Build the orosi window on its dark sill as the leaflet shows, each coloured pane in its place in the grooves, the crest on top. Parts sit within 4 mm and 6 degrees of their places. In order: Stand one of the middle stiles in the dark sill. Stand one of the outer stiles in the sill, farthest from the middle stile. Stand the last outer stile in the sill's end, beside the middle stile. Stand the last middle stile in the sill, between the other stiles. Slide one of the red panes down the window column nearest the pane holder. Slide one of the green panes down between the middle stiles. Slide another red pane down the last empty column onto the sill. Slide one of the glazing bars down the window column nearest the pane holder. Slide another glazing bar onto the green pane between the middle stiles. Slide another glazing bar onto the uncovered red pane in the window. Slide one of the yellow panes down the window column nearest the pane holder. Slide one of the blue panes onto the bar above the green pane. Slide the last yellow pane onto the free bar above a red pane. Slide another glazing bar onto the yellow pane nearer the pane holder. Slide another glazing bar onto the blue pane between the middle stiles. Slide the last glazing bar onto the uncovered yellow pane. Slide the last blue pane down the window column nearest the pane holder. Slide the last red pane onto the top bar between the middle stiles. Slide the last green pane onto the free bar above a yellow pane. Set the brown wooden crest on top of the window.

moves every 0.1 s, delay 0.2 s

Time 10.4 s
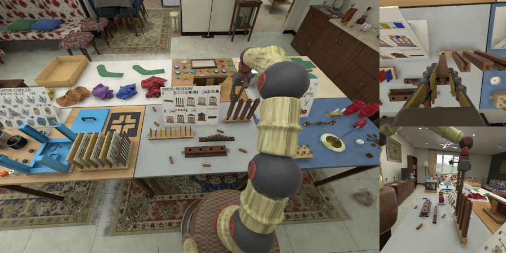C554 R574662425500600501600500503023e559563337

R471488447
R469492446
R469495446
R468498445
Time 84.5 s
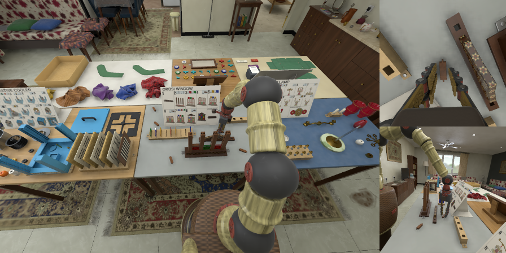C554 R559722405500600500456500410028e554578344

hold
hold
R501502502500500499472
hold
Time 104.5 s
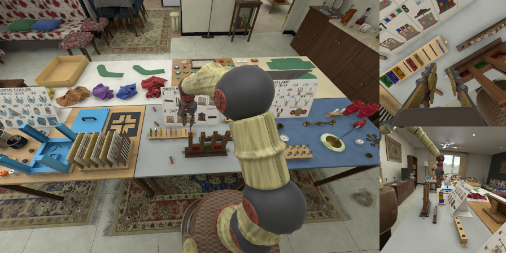C554 R496680391501600500591499458028e527552318

R461543520500474502500
R472539515501481502500
R484530510501488501500
R493518505
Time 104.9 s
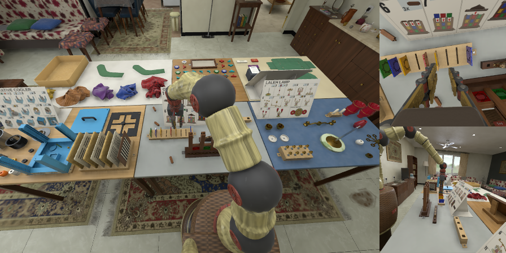C554 R479697398501600499600499496028e516566330

R499509503501498501500
R501503502
hold
hold
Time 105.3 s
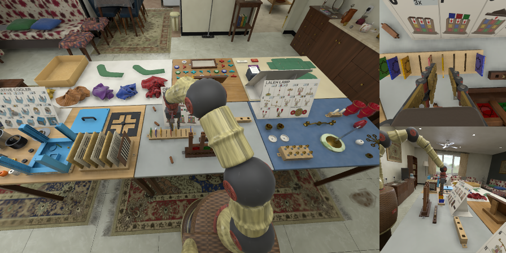C554 R477703400500600500600500503028e512571334

hold
hold
R500502502
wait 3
R500510501500500500488
R500518501
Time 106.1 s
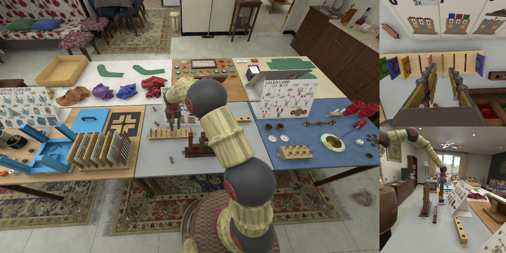C554 R477703400500600500600500503028e512571334

R501524501
R500522503
R501515502
hold
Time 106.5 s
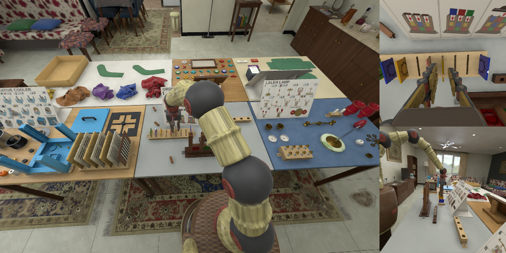C554 R477709400500600500600500503021e511574336

hold
hold
hold
hold
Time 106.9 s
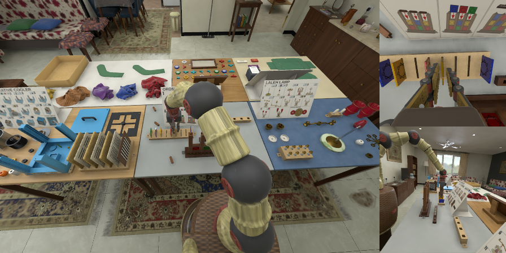C554 R477712400500600500600500503016e511576337

R500501502500500500484
R500501502
hold
hold
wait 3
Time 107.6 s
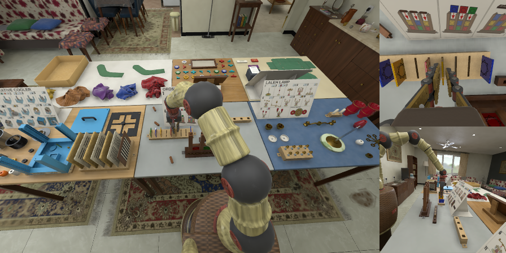C554 R477712400500600501600500503010e511576337

hold
hold
hold
R500497502
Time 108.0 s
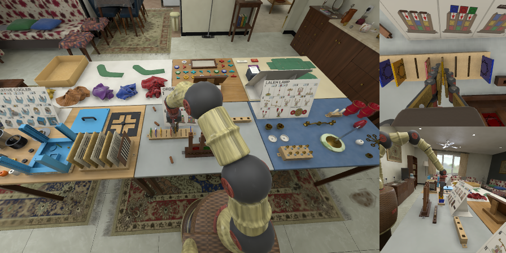C554 R477712400500600500600500503003e511576337

R500490502
R501478501500501500500
R503468499500504500500
R508459494499511500500
